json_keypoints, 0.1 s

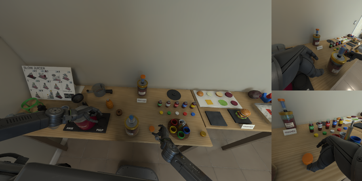R 398 -104 47, 39 54 -74, 81 -59 0, 42, tips 13 2 105, 13 76 105, 5 37 62, -8 34 56, -18 33 50. L 364 258 212, -14 -73 -67, -98 19 1, 20, tips 12 -17 104, 13 -62 106, 5 -37 62, -8 -34 55, -18 -33 50. Camera 129 11 749, 66 8 -75, 12 -99 0
{"right": {"points": [350.6, -168.7, 136.7, 372.7, -85.6, 47.5, 422.4, -122.0, 47.2], "thumb": [12.7, 2.3, 104.8], "index": [12.8, 76.1, 105.0], "middle": [4.8, 36.8, 62.0], "ring": [-8.5, 33.6, 56.0], "little": [-17.9, 32.8, 49.9]}, "left": {"points": [381.3, 345.5, 292.2, 344.3, 261.8, 212.0, 383.9, 254.1, 211.8], "thumb": [12.4, -16.5, 104.3], "index": [12.8, -62.2, 105.5], "middle": [5.3, -36.7, 62.0], "ring": [-8.1, -33.5, 55.1], "little": [-17.9, -32.6, 49.9]}}

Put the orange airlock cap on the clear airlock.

{"right": {"points": [352.4, -166.0, 133.5, 374.5, -83.1, 44.2, 424.0, -119.3, 43.9], "thumb": [12.4, 2.1, 104.0], "index": [12.7, 76.3, 105.0], "middle": [4.8, 36.8, 61.9], "ring": [-8.6, 33.9, 55.6], "little": [-17.6, 32.4, 50.1]}, "left": {"points": [381.3, 345.6, 292.0, 344.3, 262.0, 211.8, 383.9, 254.3, 211.6], "thumb": [12.5, -16.7, 104.4], "index": [12.8, -61.9, 105.5], "middle": [5.3, -36.9, 61.8], "ring": [-8.1, -33.5, 55.2], "little": [-17.8, -32.5, 49.7]}}
